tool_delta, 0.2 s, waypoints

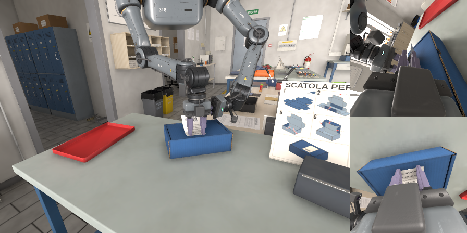R 73 284 591, 0 100 0, -99 0 -17, 40. L 89 236 682, -92 9 -38, -6 92 38, 13. Base. Camera 377, -1 35 94, 100 4 0

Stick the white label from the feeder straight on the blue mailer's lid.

R499501507500500500499 L519501494 B500500500
